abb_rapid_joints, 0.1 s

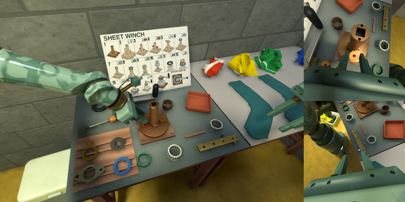R joints 105 73 -97 95 -83 96 -111, 466 -333 955, -10 57 -82, 99 17 -1, 41. L joints 115 37 -127 110 -97 28 -5, 509 75 868, 21 -54 -81, -93 -37 0, 31. Torso joints 259. Base. Head 6 46. Camera 180 8 1295, 70 7 -72, 10 -100 0
T_ROB_R: MoveAbsJ [104.7,72.6,-96.8,94.6,-83.4,96.5,-111.2], vmax, fine, tool0;
T_ROB_R: g_MoveTo 40.9;
T_ROB_L: MoveAbsJ [115.0,36.6,-127.2,109.9,-96.7,27.6,-5.3], vmax, fine, tool0;
T_ROB_L: g_MoveTo 30.9;
Set_torso [259.0];
Set_base [0.0,0.0,0.0];
Set_head [5.7,45.7];

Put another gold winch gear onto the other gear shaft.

T_ROB_L: MoveAbsJ [114.6,36.4,-127.0,109.4,-96.4,27.5,-5.6], vmax, fine, tool0;
T_ROB_L: g_MoveTo 22.4;
Set_head [5.8,45.7];
